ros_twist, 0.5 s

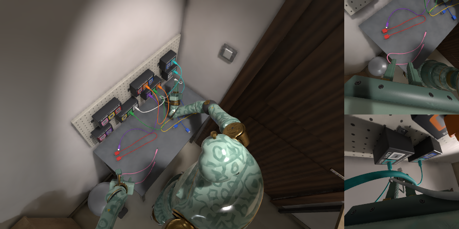R 525 -487 993, 46 -64 62, 4 71 70, 16. L 370 187 992, 24 -44 -87, -87 -50 1, 30. Base. Camera 170 260 2103, 19 -42 -89, -80 -58 11

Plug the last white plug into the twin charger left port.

right_twist: {linear: {x: 0.059, y: -0.007, z: 0.005}, angular: {x: 0.00, y: 0.00, z: 0.00}}
right_gripper: {position: 0.000}
left_twist: {linear: {x: 0.000, y: 0.000, z: 0.000}, angular: {x: 0.00, y: 0.00, z: 0.00}}
left_gripper: {position: 0.030}
cmd_vel: {linear: {x: 0.000, y: 0.000}, angular: {z: 0.000}}
